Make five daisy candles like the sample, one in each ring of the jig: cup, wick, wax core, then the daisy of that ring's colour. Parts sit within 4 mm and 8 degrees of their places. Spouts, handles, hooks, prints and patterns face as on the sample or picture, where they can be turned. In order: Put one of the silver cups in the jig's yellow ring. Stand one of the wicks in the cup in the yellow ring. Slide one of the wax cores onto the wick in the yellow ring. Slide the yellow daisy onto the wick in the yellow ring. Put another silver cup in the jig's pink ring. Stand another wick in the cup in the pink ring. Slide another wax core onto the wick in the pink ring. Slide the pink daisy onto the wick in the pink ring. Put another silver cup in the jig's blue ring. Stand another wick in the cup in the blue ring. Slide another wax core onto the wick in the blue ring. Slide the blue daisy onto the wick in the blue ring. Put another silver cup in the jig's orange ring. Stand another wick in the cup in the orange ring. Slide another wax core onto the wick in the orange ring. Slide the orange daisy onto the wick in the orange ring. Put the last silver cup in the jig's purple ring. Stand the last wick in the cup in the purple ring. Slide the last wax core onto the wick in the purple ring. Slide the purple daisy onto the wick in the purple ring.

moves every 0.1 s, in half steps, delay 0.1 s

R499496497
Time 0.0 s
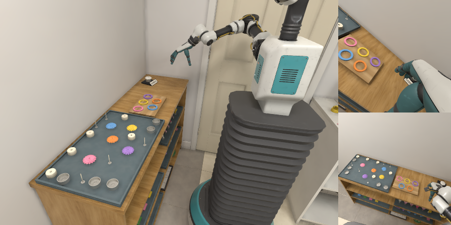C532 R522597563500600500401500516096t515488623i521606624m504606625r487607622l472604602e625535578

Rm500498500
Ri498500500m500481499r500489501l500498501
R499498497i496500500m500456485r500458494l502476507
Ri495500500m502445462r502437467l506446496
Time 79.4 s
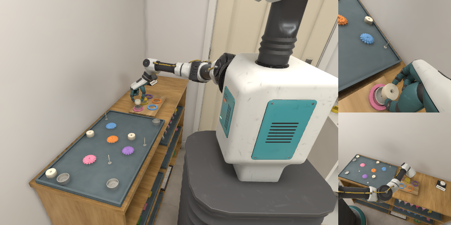C532 R457643515498600494404497472020t515522624i515570626m507545566r490542559l478541554e541580477

R503532495
R503526495
R503516495t500505499i501495499
R502506496t500502500i500498500
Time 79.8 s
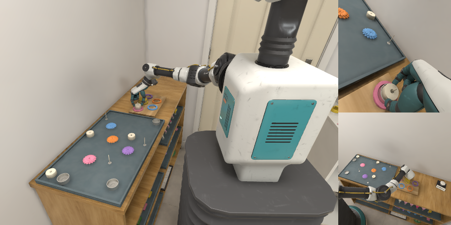C532 R457650515499600494404497472020t515522624i515570626m507545566r490542559l478541554e538585475

Rt500499500i500501500
Rt500497500i500503500
Rt500495500i500505500
hold
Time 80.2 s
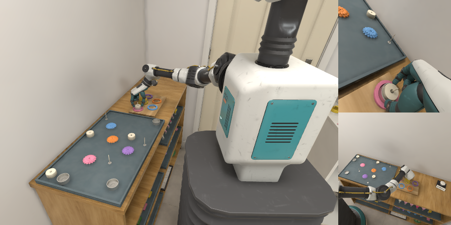C532 R457651515498600494404497472022t515521624i515572626m507545566r490542559l478541554e538586474

Rt500498500i500503500m500499504r500499503l500500502
Rm500499505r500499505
Rm500500506l501498503
Rm500500504r500499503l501498503
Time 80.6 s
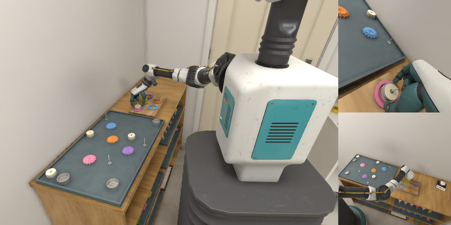C532 R457651515498600494404497472027t514517624i515576626m507544570r490541563l478541555e538586474

Rm500500503r500500502l501499503
Rr500500502
Rl500500502
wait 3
R503494495
hold
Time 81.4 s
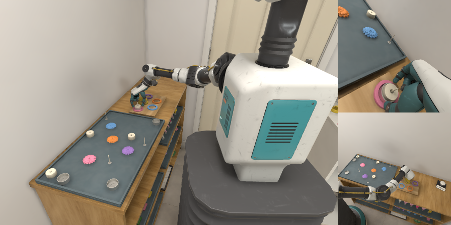C532 R457651515499600494404497472027t514517624i515576626m507544574r490540566l478539560e538586474

hold
hold
R501480494
R498464486500498500500t500495500i500505500
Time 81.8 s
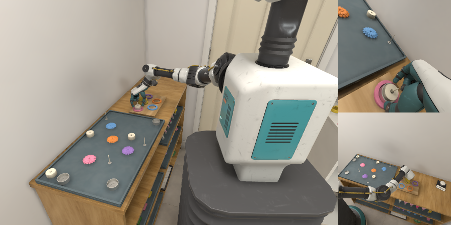C532 R457651515499600494404497472027t514517624i515576626m507544574r490540566l478539560e538586474

R490452462502496501500t500490500i500510500
R481456430502492501500
R471470402502488501500
R467486392500488500500
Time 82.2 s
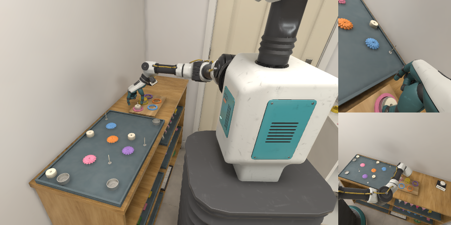C532 R455643508498600495405497469039t514510624i515584626m507544574r490540566l478539560e544580478

R465496388500488500500
R465498388500486500500t501500500
R464498390502486501500
R464496390502486501500
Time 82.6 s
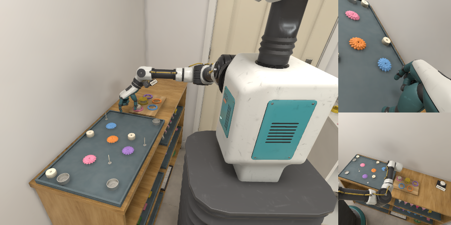C532 R448642486499600496408497461042t515508624i515586626m507544574r490540566l478539560e545584476

R464496390502488501500
R464496390502488501500
R464498390500486500500
R464498390500486500500
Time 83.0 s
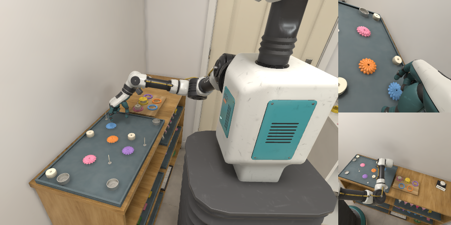C532 R440642461499600497413498451042t515508624i515586626m507544574r490540566l478539560e540599467

R464498390502486501500
R464498390502486501500
R464496390502486501500
R465496391502488501500
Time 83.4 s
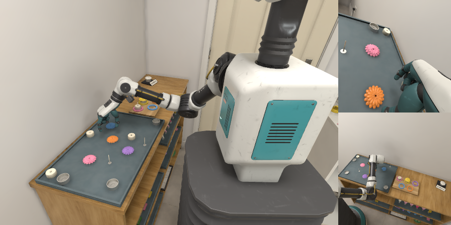C532 R432642439499600497418498443042t515508624i515586626m507544574r490540566l478539560e529613450

R465498391502488501500
R465498391502486501500
R467498396502486501500
R469498402502488501500
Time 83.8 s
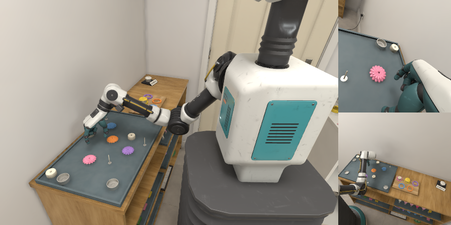C532 R425643417499600498424498436042t515508624i515586626m507544574r490540566l478539560e517620428

R477498426502492501500
R487498451500494500500
R496498478
hold
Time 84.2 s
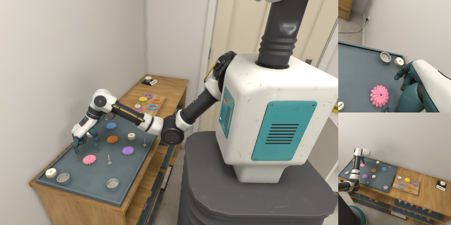C532 R420643404499600499427499431042t515508624i515586626m507544574r490540566l478539560e511621412

hold
hold
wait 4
R502498501
hold
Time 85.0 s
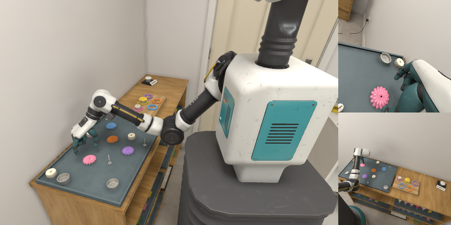C532 R420643404499600499427498431042t515508624i515586626m507544574r490540566l478539560e510621411

hold
hold
R501520498
R501546498
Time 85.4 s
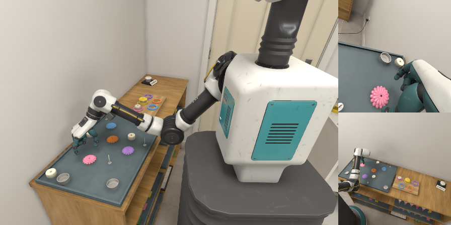C532 R420643404499600499427498431042t515508624i515586626m507544574r490540566l478539560e510621412

R504560497
R501554498502500501500
R501538498
R501524498
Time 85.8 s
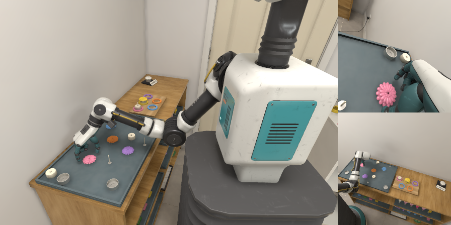C532 R420652404499600499427498431042t515508624i515586626m507544574r490540566l478539560e513622411

hold
hold
R504498497
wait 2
Rt500505500i500496500
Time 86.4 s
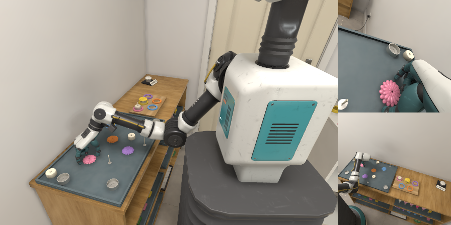C532 R420657404499600500427499431042t515508624i515586626m507544574r490540566l478539560e513623410

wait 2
R501498498t500505500i500496500
Ri500496500
Ri500495500
Rt500504500i500495500
Rt501500500i500499500
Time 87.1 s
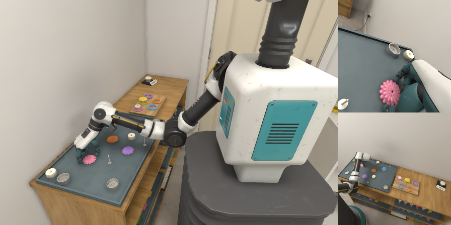C532 R420657404499600500427499431034t515512624i515578626m507544574r490540566l478539560e513623410

Rt501505500i501496499m500500499r500500499l501500499
Rt501506500i501495499m500500497r500500497l501500497
Rt500507499i500494499
Rt500507500i500495500m500500497r500500497
Rm500500497r500500497l500500498
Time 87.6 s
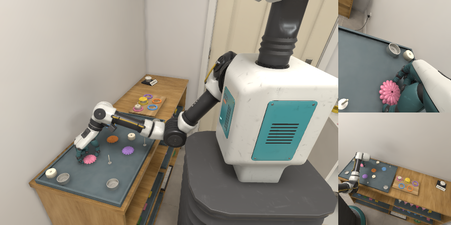C532 R420657404499600500427499431033t515512624i515577625m507544571r490540563l479539557e513623410

Rm500500497l500500498
Rm500500497r500501497l500501498
R501496498
R502482501
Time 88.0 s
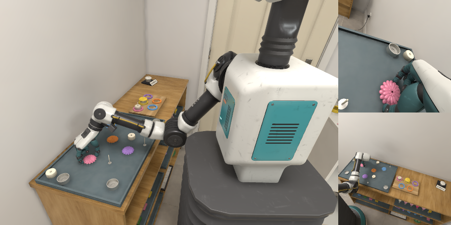C532 R420657404499600500427499431033t515512625i515578626m507544568r490541560l478540555e513623410

R504464509
R513448536502504501500
R526442564500508500500
R533446586500510500500
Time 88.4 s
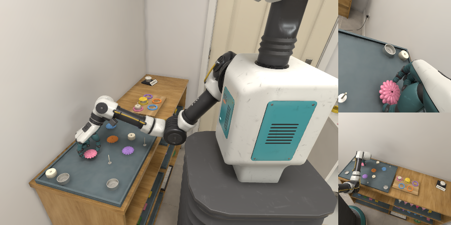C532 R422650409499600500426499432033t515513625i515578626m507544567r490541560l478540554e513622413

R535452598500510500500
R536468601500510500500
R536480606500510500500
R538490607500510500500
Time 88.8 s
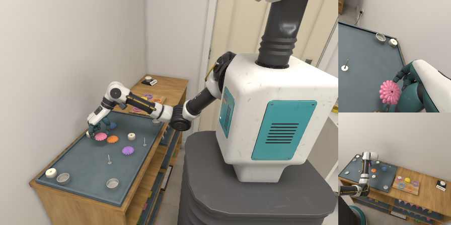C532 R428642429499600500422499438033t515513625i515578626m507544567r490541560l478540554e520619433

R540492607500512500500
R540490607500512500500
R540490607500512500500
R539492609500512500500
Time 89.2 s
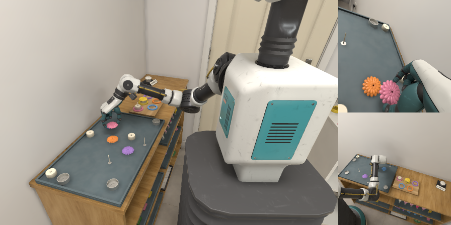C532 R436641451499600500417499444033t515513625i515578626m507544567r490541560l478540554e532610455

R537492608500512500500
R538492607500510500500
R538492607500510500500
R538492607500512500500
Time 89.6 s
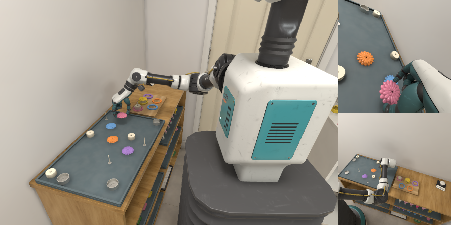C532 R442640471499600500413499450033t515513625i515578626m507544567r490541560l478540554e541594471

R536492606500512500500
R538492607500510500500
R539492605500510500500
R538492602502512501500
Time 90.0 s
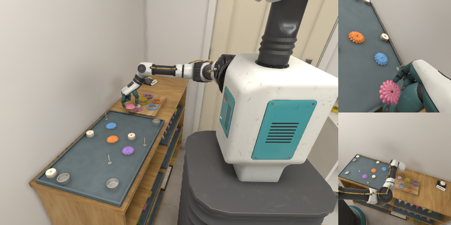C532 R450639496499600499409499458033t515513625i515578626m507544567r490541560l478540554e545580478

R534496593502510501500
R526502569501508498500
R516510539
R509508513
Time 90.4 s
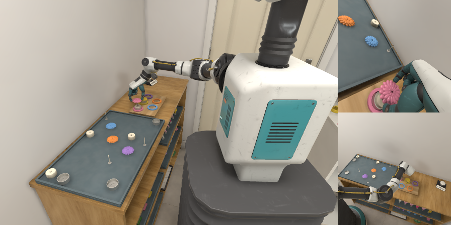C532 R456640513499600499407498464033t515513625i515578626m507544567r490541560l478540554e542579478

hold
R504496497502500501500
hold
hold
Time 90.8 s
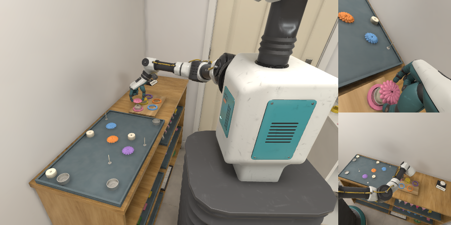C532 R456641515499600500407499464033t515513625i515578626m507544567r490541560l478540554e541580477

R502498496
R502500496
R502506496
R504514497
R504522496
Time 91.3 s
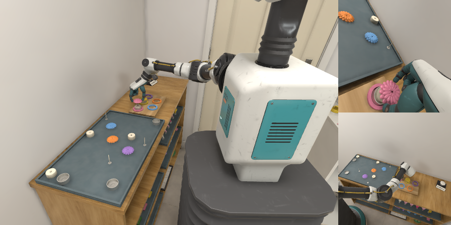C532 R456642515499600500407499464033t515513625i515578626m507544567r490541560l478540554e540581477

R503524495
R503522495
R503516495t500505500i501496500l500500499
R504506497t500502500i500499500l500500499
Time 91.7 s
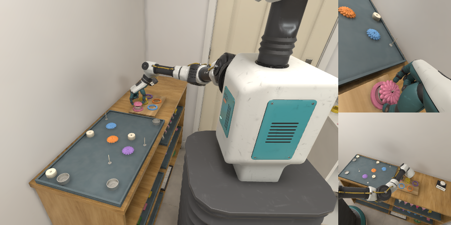C532 R457647515499600500407499464033t515513625i515578626m507544567r490541560l478540554e539584475

Rt500499500i500501500l500500501
Rt500496500i500503500l500500501
Rt500494500i500505500
Rt500490500i500511500m500500503r500500502l500500502
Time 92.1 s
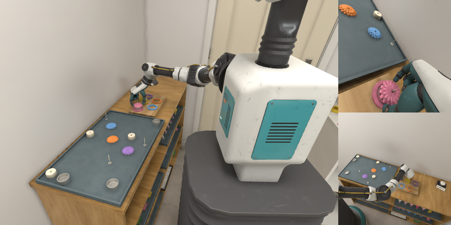C532 R457649515499600500407499464035t515511625i515580626m507544567r490541560l478540554e539585475

Rt500494500i500508500m500500505r500498503
Rt500498500m500500506r500498503
Rr500499503l501500502
hold
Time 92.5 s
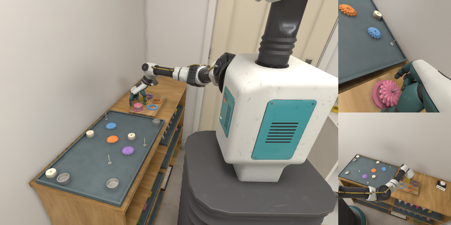C532 R457649515499600500407499464048t515504625i515589626m507543572r490539562l478540556e539585475

Rm500500501r500500502
Rr500500502l500500501
Rl500499501
Rr500501501
hold
Rl501500501
R503494495
hold
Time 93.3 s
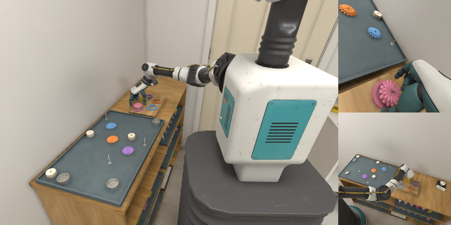C532 R457649515499600500407499464047t515504625i515589626m507544574r490540566l479539559e539585475

hold
hold
R502486496
R502474496
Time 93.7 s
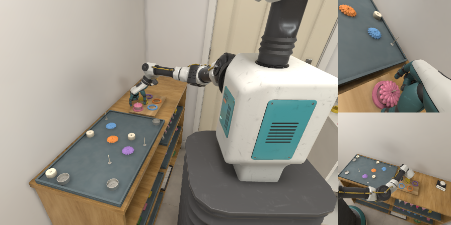C532 R457648515499600500407499464047t515504625i515589626m507544574r490540566l479540560e539585475

R502456496
R503448495
R503452495
R504468496
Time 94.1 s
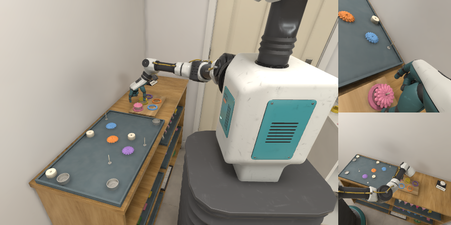C532 R457641514499600500407499464047t515504625i515589626m507544574r490540566l479540560e541580477

R504482497
hold
hold
hold
B500501499
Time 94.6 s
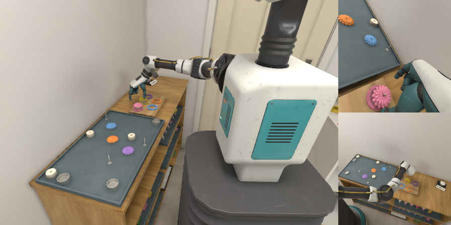C532 R457638515499600500407499464047t515504625i515589626m507544574r490540566l479540560e543577478

B503508495
B508522488
B513537480
B517547473
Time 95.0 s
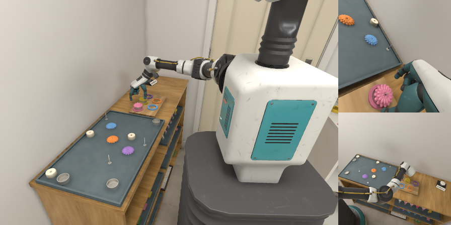C532 R458639514498600499406498466047t515504625i515589626m507544574r490540566l479540560e544577475

B520552470
B520551471
R502500501 B517545475
B512532481
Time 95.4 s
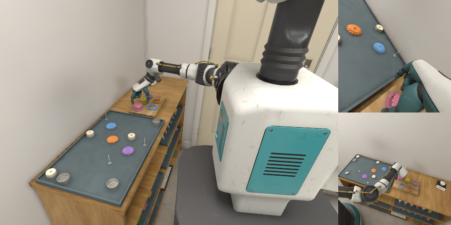C532 R463637500499600501404499472047t515504625i515589626m507544574r490540566l479540560e546576455

R504502506 B506517489
hold
hold
hold
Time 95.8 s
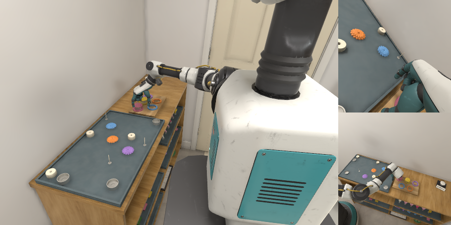C532 R466638493499600500403499477047t515504625i515589626m507544574r490540566l479540560e546578446

hold
hold
hold
hold
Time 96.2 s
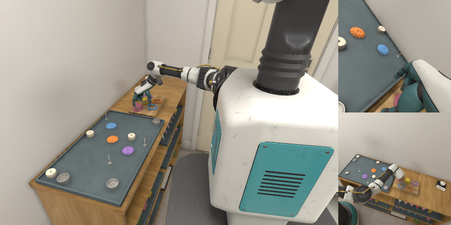C532 R466638494499600500403499477047t515504625i515589626m507544574r490540566l479540560e547577447

hold
hold
hold
R494496481
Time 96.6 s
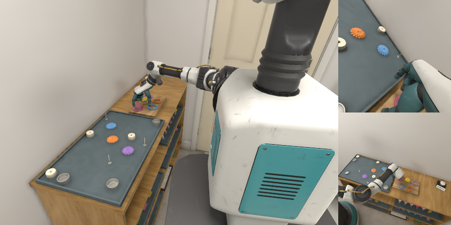C532 R466638494499600500403499477047t515504625i515589626m507544574r490540566l479540560e546577446

R485496463t500504500i500496500
R472496439500502500500t500499500i500501500
R461498418500504500500t500507500i500493500m500500499r500500499l500500499
R453500402t500502500i500497500m500500501r499500500l500499500
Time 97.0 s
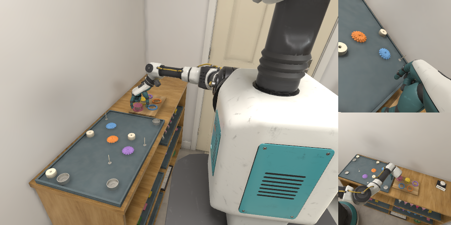C532 R463638488499600500403499477044t515506625i515587626m507544574r490540566l479540560e549575447

R449500396499504502500i500498500r499500500
R448500395t501515499i501486499m500500498r500500498l500500499
R448500395500504500500t500502500i500497500m499500500r501500500l500500501
R448498398t500502500i500497500l500500501
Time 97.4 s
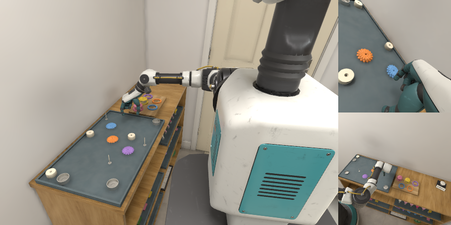C532 R453639468499600500402499480036t515511625i515582626m507544574r490540566l479539559e551579446

R448500398500504500500t500498500m500500501r500500501l500500501
R448500400
R447500397499504502500
R447500397
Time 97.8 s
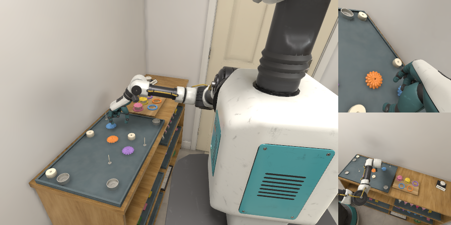C532 R443639447499600500402499482032t515514625i515579626m506543574r490540566l478539560e545598436

R448500398500504500500
R448500398
R448500398502504501500
R450500399
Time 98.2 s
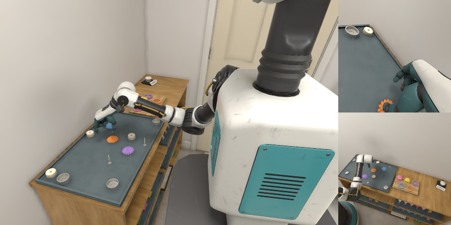C532 R432640427498600499401498485031t515515625i515579626m506543574r490540566l478539560e531616417

R450500399500502500500
R448500398500502500500
R448500398500504500500
R449500396
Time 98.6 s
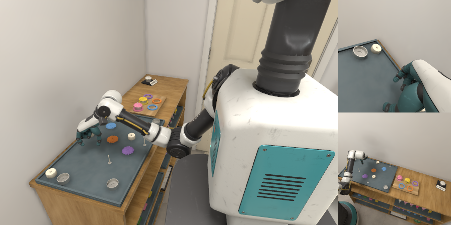C532 R421640406498600500401498487031t515515625i515579626m506543574r490540566l478539560e516624392

R448500398500504500500
R451500401
R456500410502504501500
R466498429
